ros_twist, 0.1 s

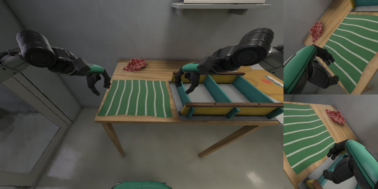R 500 -177 933, 1 1 -100, 90 43 2, 36, tips 15 21 124, 24 72 125, 7 72 125, -10 40 66, -22 39 59. L 496 172 926, -1 -1 -100, -90 43 0, 37, tips 15 -21 125, 23 -73 126, 6 -72 125, -10 -40 66, -21 -39 60. Base. Head 0 31. Camera 193 2 1199, 70 0 -71, 0 -100 0

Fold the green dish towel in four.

right_twist: {linear: {x: 0.000, y: 0.000, z: 0.000}, angular: {x: 0.00, y: 0.00, z: 0.00}}
right_gripper: {position: 0.036}
right_thumb: {thumb_x: 0.000, thumb_y: 0.000, thumb_z: 0.000}
right_index: {index_x: 0.000, index_y: 0.000, index_z: 0.000}
right_middle: {middle_x: 0.000, middle_y: 0.000, middle_z: 0.000}
right_ring: {ring_x: 0.000, ring_y: 0.000, ring_z: 0.000}
right_little: {little_x: 0.000, little_y: 0.000, little_z: 0.000}
left_twist: {linear: {x: 0.000, y: 0.000, z: 0.000}, angular: {x: 0.00, y: 0.00, z: 0.00}}
left_gripper: {position: 0.037}
left_thumb: {thumb_x: 0.000, thumb_y: 0.000, thumb_z: 0.000}
left_index: {index_x: 0.000, index_y: 0.000, index_z: 0.000}
left_middle: {middle_x: 0.000, middle_y: 0.000, middle_z: 0.000}
left_ring: {ring_x: 0.000, ring_y: 0.000, ring_z: 0.000}
left_little: {little_x: 0.000, little_y: 0.000, little_z: 0.000}
cmd_vel: {linear: {x: 0.000, y: 0.121}, angular: {z: 0.02}}
head: {pan: 0.00, tilt: 0.00}
